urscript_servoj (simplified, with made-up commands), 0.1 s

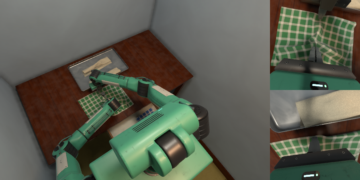R joints 53 8 -68 45 53 -74 35, 695 -96 814, 0 1 -100, 0 -100 -1, 0. L joints 39 5 -79 82 12 -80 76, 541 -90 845, 47 -1 -88, -1 -100 0, 2. Torso joints 811. Base. Camera 61 115 1996, 36 -34 -87, -56 -82 9
right: servoj([0.9189, 0.1353, -1.1805, 0.7822, 0.9202, -1.2939, 0.6061])
right: rq_move(255)
left: servoj([0.6818, 0.0807, -1.3805, 1.4372, 0.2063, -1.3890, 1.3343])
left: rq_move(249)
set_torso([0.811])
set_base([0.000, 0.000, 0.0000])

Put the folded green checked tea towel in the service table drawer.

right: servoj([0.9162, 0.1321, -1.1819, 0.7713, 0.9191, -1.2870, 0.6017])
left: servoj([0.6809, 0.0817, -1.3802, 1.4343, 0.2058, -1.3848, 1.3331])
left: rq_move(243)
set_base([0.000, 0.000, 0.0002])
